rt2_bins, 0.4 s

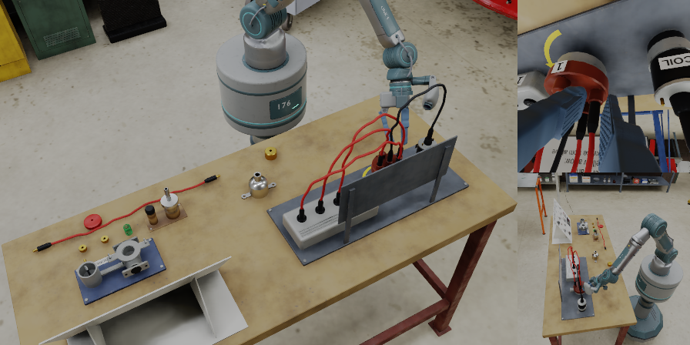R 658 66 126, 52 -33 -78, 63 77 10, 21. Base. Camera 1378 -853 1212, -59 34 -73, 56 83 -6

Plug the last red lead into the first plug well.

0 61 137 125 124 139 130 196 128 128 128
